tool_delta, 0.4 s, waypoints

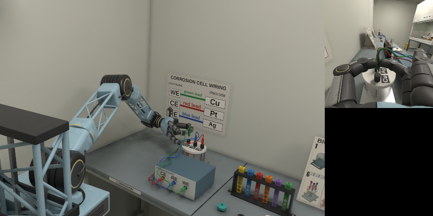R 174 629 1517, 78 -1 -63, -63 -1 -78, 2, tips 0 -15 158, 30 103 173, 0 10 160, -30 99 175. Base. Camera 1597, 2 31 95, 100 -5 0

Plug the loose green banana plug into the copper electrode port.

R491501499500500500498t500518487i500504497m500470478r500500500 B500500500
